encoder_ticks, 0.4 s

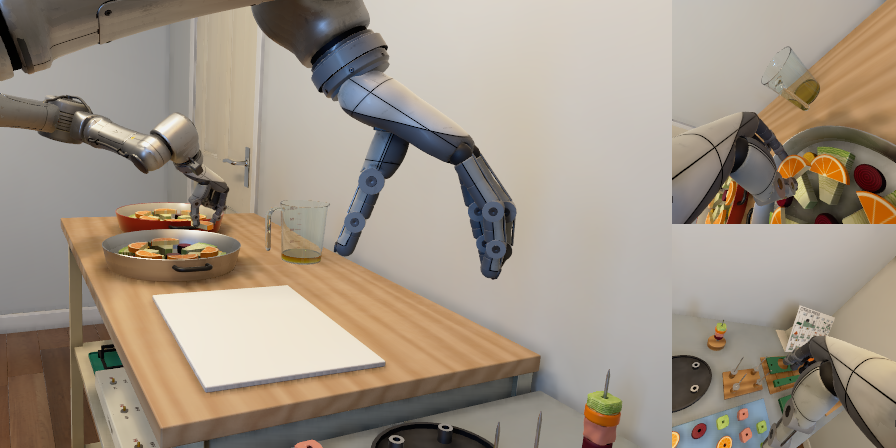R joints -5 95 25 88 -110 82 -139, 502 -663 272, 0 0 -100, 71 -71 0, 104, tips 9 -10 133, 25 112 135, 7 113 135, -11 113 131. L joints 62 64 -70 122 42 -95 85, 626 302 105, -8 24 -97, -95 -31 0, 16, tips 15 -28 134, 17 -72 135, 7 -48 68, -11 -46 60. Torso joints 715. Base. Camera 187 -1065 385, 49 85 -19, 87 -49 7
1990,3128,2333,3055,796,2985,470,104,9,-10,133,25,112,135,7,113,135,-11,113,131,2755,2781,1256,3441,2527,964,3011,16,15,-28,134,17,-72,135,7,-48,68,-11,-46,60,715,0,0,2048

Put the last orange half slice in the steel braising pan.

1992,3131,2333,3052,798,2986,468,104,9,-10,133,25,112,135,7,113,135,-11,113,131,2735,2793,1250,3376,2534,947,3072,0,16,-39,131,18,-62,133,7,-48,68,-11,-46,61,712,0,0,2048
